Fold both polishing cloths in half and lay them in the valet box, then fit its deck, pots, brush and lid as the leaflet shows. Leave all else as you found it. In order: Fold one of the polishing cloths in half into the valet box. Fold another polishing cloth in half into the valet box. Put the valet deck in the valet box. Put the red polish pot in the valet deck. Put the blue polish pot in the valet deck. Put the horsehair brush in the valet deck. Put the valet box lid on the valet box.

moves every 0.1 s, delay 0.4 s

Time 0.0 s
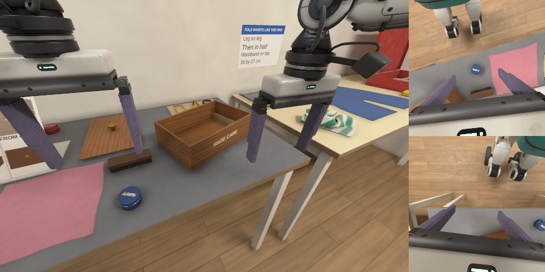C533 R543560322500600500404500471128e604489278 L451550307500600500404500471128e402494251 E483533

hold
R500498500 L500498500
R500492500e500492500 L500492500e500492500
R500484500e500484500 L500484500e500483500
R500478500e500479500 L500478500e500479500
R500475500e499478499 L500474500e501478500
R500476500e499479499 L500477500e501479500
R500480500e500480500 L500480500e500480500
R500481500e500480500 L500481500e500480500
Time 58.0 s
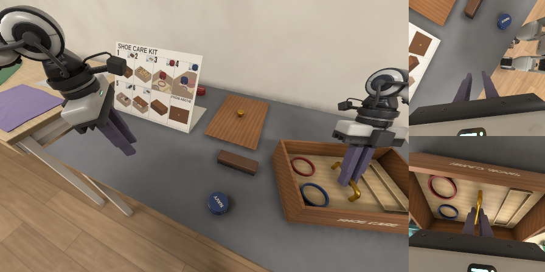C546 R600603303496590456600501492011e627524264 L451582318517598504525500403030e380518270 E500546

hold
R501487501500500500528e500494498
R502473503e499489498
R509461512e496486501
R519459523
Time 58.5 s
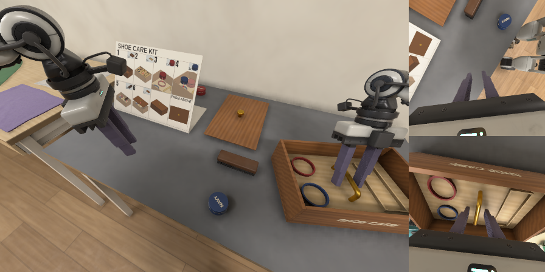C546 R600604303496590456600500492044e627524264 L451582318517598504525500403030e380518270 E500546

R528472535
R535489543500500500500
R539500546503500499500
R541505546508500498500
R545507546514501497500
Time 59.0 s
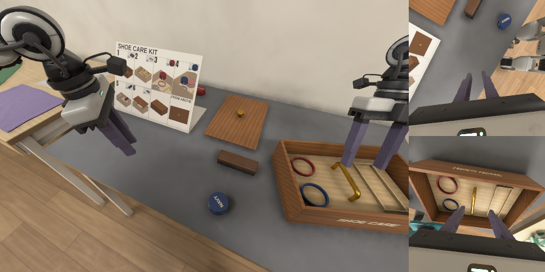C546 R605587311496590457600501492072e625519266 L451582318517598504525500403030e380518270 E500546

R549508546521501496500
R553509545528501494500
R556508545534502493500
R557507545538502493500
R556506545540502494500e535510456
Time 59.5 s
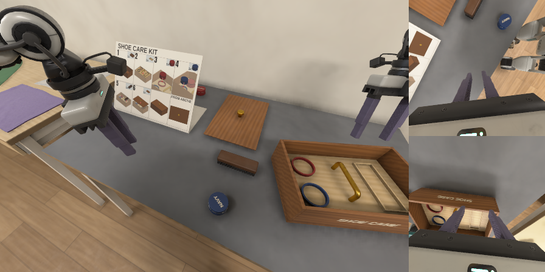C546 R627588335496595470599501490072e613522282 L451582318517598504525500403030e380518270 E500546

R554508543539502495500e527515461
R550511539536502496500
R535518525525502497500
R518523511513501498500
R506517504
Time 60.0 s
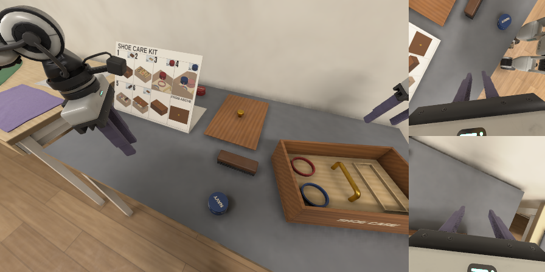C546 R656591360506594534599499486072e625525268 L451582318517598504525500403030e380518270 E500546

R502507501502500499500
hold
hold
hold
B496500508
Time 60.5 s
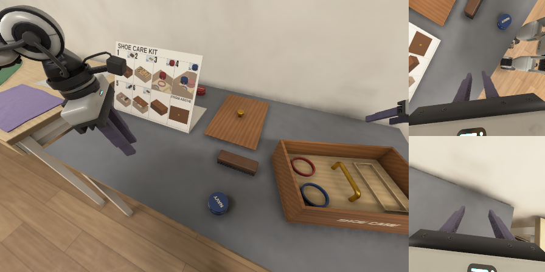C546 R669600369510579560599500484072e630534261 L451582318517598504525500403030e380518270 E500546

B489500523
R498499500 B480499540
R498498500 B473499553
R499499501 L499500499 B469498562
L499500499 B468498566
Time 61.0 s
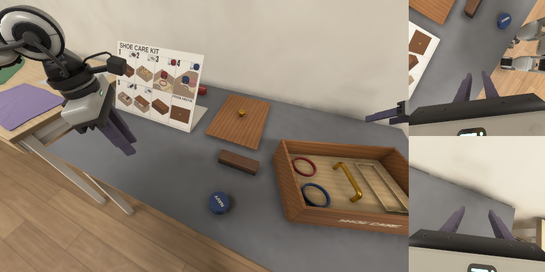C546 R669600368510579561599500484072e630534260 L451582318517599504525500403030e380518271 E500546

B468498565
R500500500 B471499558
B477499546
R501501500 B485499532
R502502499 B494499515
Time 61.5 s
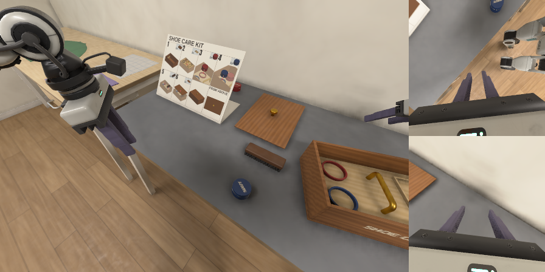C546 R668600369510579561599500484072e630534261 L451582318517598504525500403030e380518270 E500546

L501500501 B503500509
R502501499 L501500501 B513501518
R499500502 B523501535
R498500503 B532501549
R498501503 L499501501 B538502560
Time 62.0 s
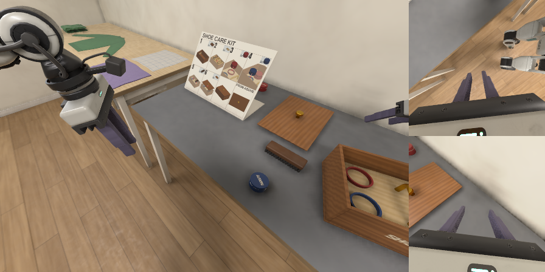C546 R669600369510579561599500484072e630534261 L451582318517598504525500403030e380518270 E500546

R499501501 B542503567
B543503569
B542502566
B538502560
B532502550
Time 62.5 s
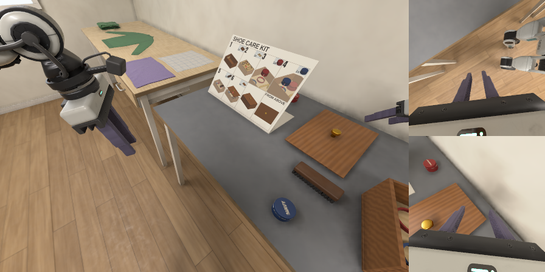C546 R668600369510579561599500484072e631534255 L451581318517598504525500403030e381518271 E500546

B523501537
R501499498 B513500521
L501499499
R502499497 L502499499
hold
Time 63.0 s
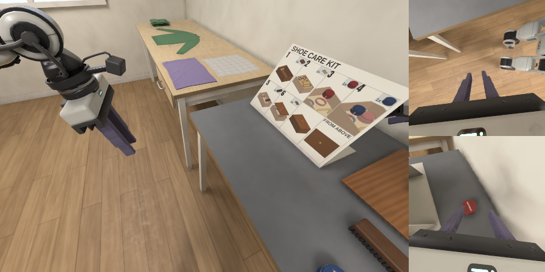C546 R668600369510579560599500484072e630534261 L451582318517598504525500403030e380518269 E500546

hold
hold
hold
hold
R499509502
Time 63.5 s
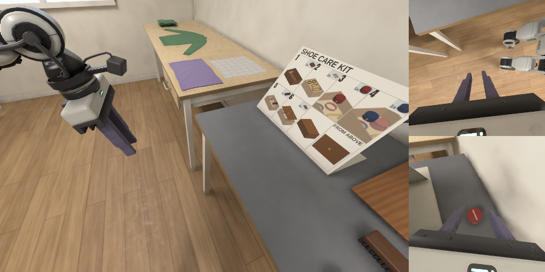C546 R669600369510579561599500484072e630534261 L451582318517598504525500403030e380518270 E500546

R498519504
R499526504
R500527501
R501521500
R500513500
R500507500
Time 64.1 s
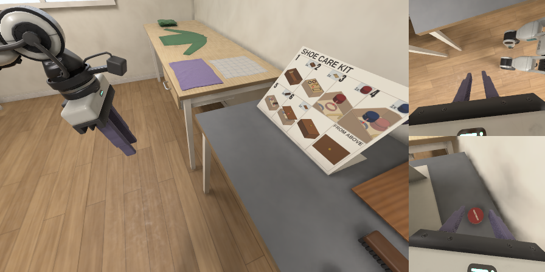C546 R668604369510579561599500484072e629536262 L452582318517598504525500403030e380518270 E500546

hold
hold
hold
R500499499500500500460
R500500499500500500460
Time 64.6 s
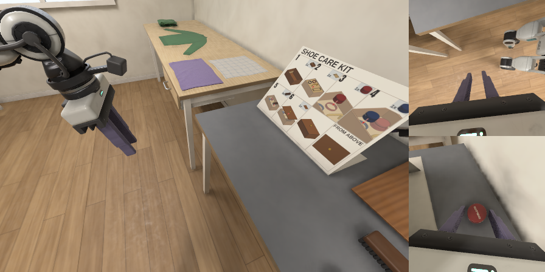C546 R668613370510579561599500484072e628540264 L452582318517598504525500403030e380518270 E500546

R500500500500500500460
hold
R500500500500500500460
R500500500500500500490
R500493500500500500490 L495500502
R500481500500500500490 L486500507
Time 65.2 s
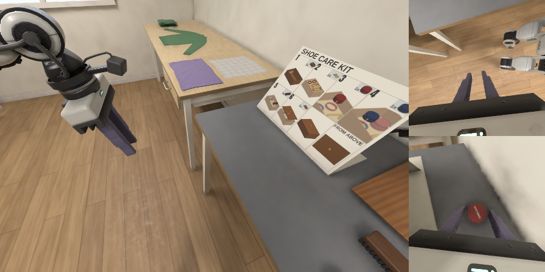C546 R668614370510579561599500484066e628540264 L452582318517598504525500403030e380518270 E500546

R500464500 L474500513
R500449500 L463500518
R497441500500499500500 L456500522
R491439501500498500500 L452500523
R482442503500496500500 L452500523
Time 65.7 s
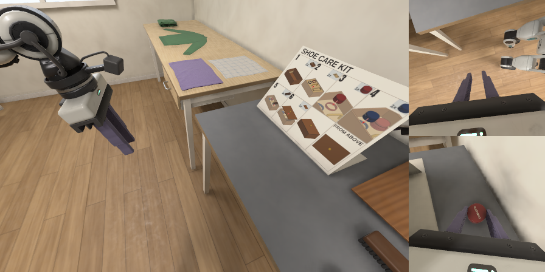C546 R668610370510579561599500484054e629538263 L449582319517598504525500403030e379519269 E500546

R472446504500493501500e498479498 L453500523e497501496
R464450505499491500500 L459501520e500499500
R461450506499490500500 L470500515
R461450506500490500500 L482500509
R461451505500491501500 L493500504
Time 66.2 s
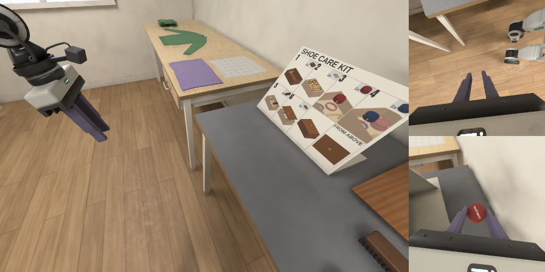C546 R664579370508579561599500487054e630528259 L425581331518598504525499403030e375523264 E500546

R459453505500490500500 L499500501
R456456504501489500500
R450470501500489500500
R443492495499487500500
R438507492499486500500e504500492
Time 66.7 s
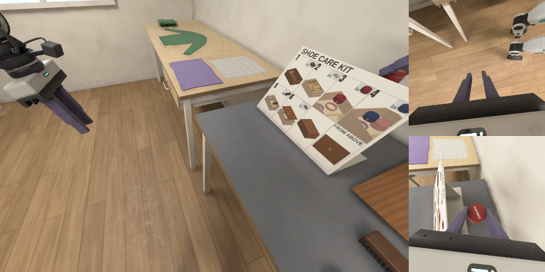C546 R646555372498579561600500503054e627517261 L411582337517598504525499403030e375523264 E500546

R438513491500486501500e505503493
R438514491500485501500e503504497
R438515490500485501500e501503501
R437515490500485501500e499502504
R437514490500486501500e497502506
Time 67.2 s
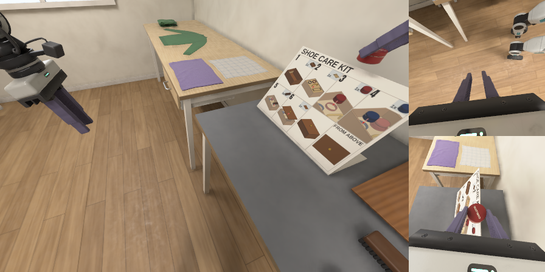C546 R615541372484580558596499527054e625512261 L411582337517598504525500403030e375523264 E500546

R439516489500487501500e496501508
R441519487500488501500e496501508
R443522485500489501500e496502508
R444524483500490500500e494501510
R445525482500491500500e492500512
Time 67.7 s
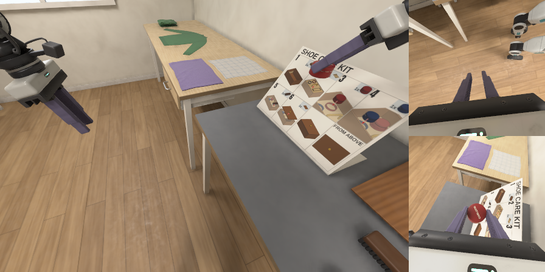C546 R584548367470579553587499550054e625514262 L411582337517598504525500403030e375523264 E500546

R445525482500491501500e490499514
R446526483500491501500
R446526483500491501500
R452522485500492501500
R464516488500494500500
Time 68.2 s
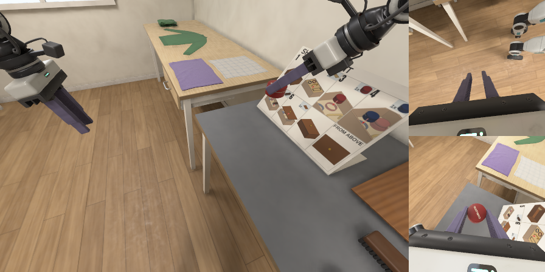C546 R549561357459579545573499568054e622514268 L411582337517598504525500403030e375523264 E500546

R478509493500496500500
R491504497
hold
hold
hold
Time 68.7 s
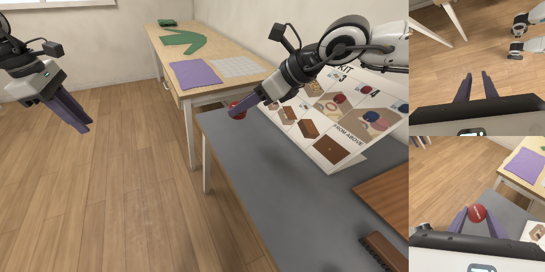C546 R523573349452579538563500578054e614514277 L411582337517598504525500403030e375523264 E500546

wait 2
B500500496
B500500489
B500500482
B500500474
B500500467
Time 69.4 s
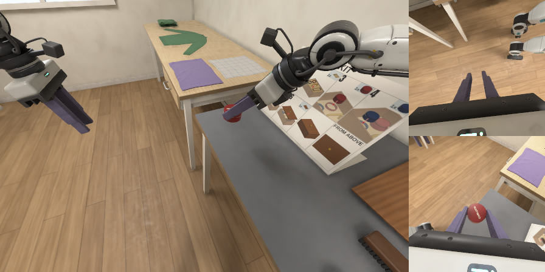C546 R520574348451579538561500579054e613514278 L411582337517598504525500403030e375523264 E500546

L501500501 B500500460
R501500499 B500500454
B500500448
R501499500 B500500442
B500500437
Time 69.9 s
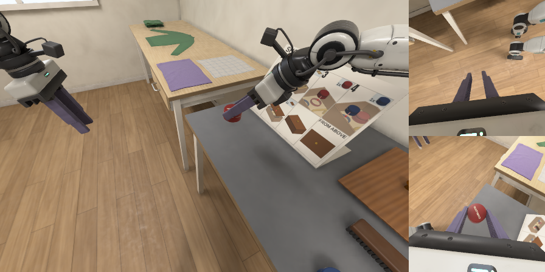C546 R520574348452579538561500579054e613514278 L411582337517598504525500403030e375523264 E500546

L501500500 B500500432
R500500500500501500500 B500500428
B500500424
B500500422
R501500499 B500500420
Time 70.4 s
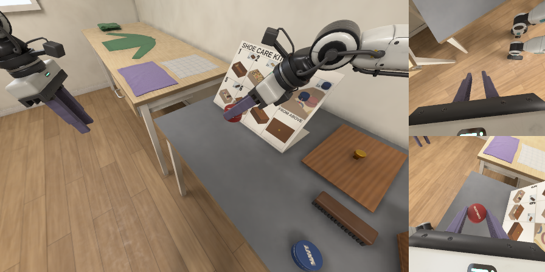C546 R521574348451579538561500579054e614514278 L411582338517598504525500403030e375523264 E500546

B500500418
B500500417
B500500417
B500500418
B500500419
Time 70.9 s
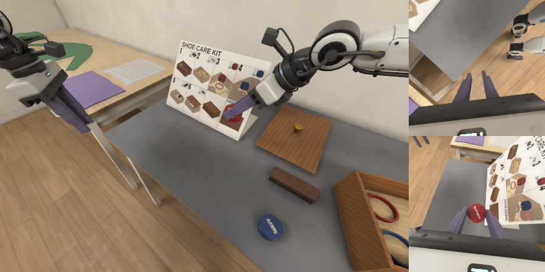C546 R521574348452579538562500578054e614514278 L412582338517598504525499403030e375523265 E500546

B500500421
B500500424
B500500427
B500500431
B500500436
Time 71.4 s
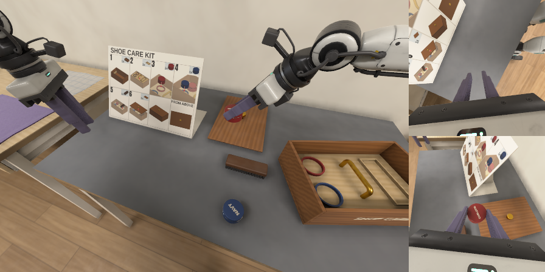C546 R521574348452579538562500578054e614514278 L412582338517598504525499403030e375523265 E500546

R499500500 B500500441
B500500446
B500500452
L499500500 B500500459
B500500465
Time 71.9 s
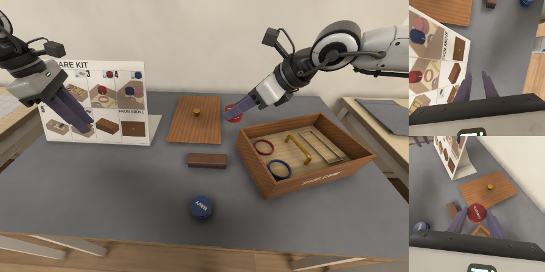C546 R521574348452579538562500578054e614514278 L412582338517598504525499403030e375523265 E500546

B500500472
R499500501 B500500480
L499500499 B500500488
R498499500500499500500 B500500495
hold
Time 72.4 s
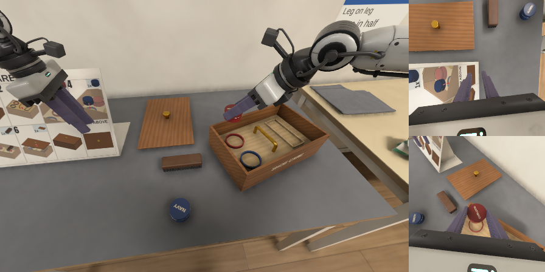C546 R521574348452579538562500579054e614514277 L411582338517599504525500403030e376523266 E500546

R500500500
hold
hold
hold
R499514500
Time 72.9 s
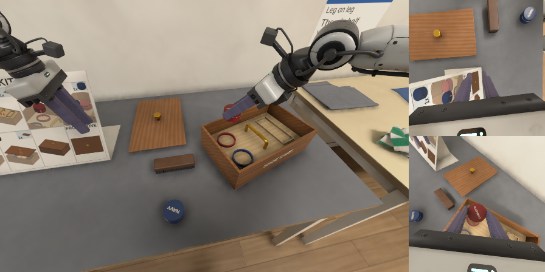C546 R520574348451579538561500579054e613514278 L411582337517598504525500403030e375523264 E500546

R498529500
R498535500
R498534500501500500500
R498534500
R498533500e495509507
R499526500
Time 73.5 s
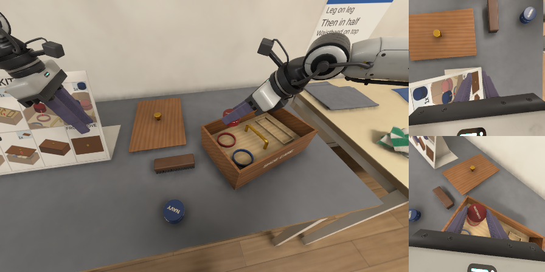C546 R520581348451579538561500579054e613516280 L411582337517598504525500403030e375523264 E500546

R499519500
R500513500
R500510500
hold
R501504499
